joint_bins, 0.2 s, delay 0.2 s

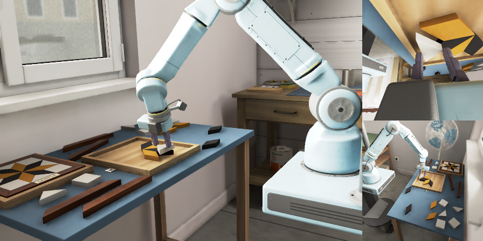R joints -25 37 3 106 -39 56 -59, 503 170 838, 0 -31 -95, 100 0 0, 38. Torso joints 441. Camera -136 1040 1146, 54 -81 -22, -84 -55 -4

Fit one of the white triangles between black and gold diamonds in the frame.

128 131 128 127 128 126 129 121 128
